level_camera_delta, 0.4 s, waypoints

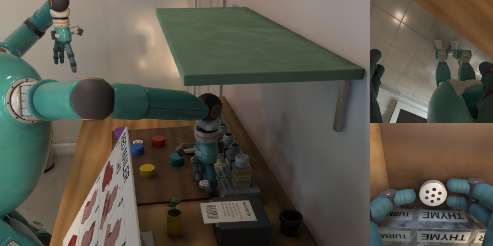R 56 608 970, -1 100 2, -26 -2 96, 37, tips 0 -28 129, 12 26 131, -12 26 131. L -458 422 1552, 0 100 1, 60 1 -80, 126, tips 0 75 145, 12 -74 147, -12 -74 147. Base. Camera 617, 0 40 92, 100 0 0

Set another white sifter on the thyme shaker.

R500500500500500500490t500505500i500496500m500496500 L501500500 B500500500
